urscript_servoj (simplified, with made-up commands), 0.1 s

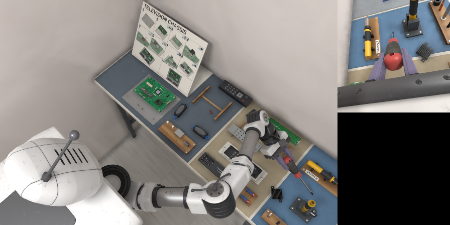R joints 60 110 -109 87 -115 95 116, 777 -359 113, 0 -77 -64, -100 0 0, 31. Torso joints 536. Base. Camera 245 -395 1282, 28 41 -87, 70 -71 -10
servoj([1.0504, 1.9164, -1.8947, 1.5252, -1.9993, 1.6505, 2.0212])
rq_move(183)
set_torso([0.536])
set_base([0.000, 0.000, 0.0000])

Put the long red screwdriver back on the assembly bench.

servoj([1.0435, 1.8984, -1.9077, 1.5313, -2.0122, 1.6476, 2.0416])
rq_move(197)
set_base([0.000, 0.000, 0.0001])
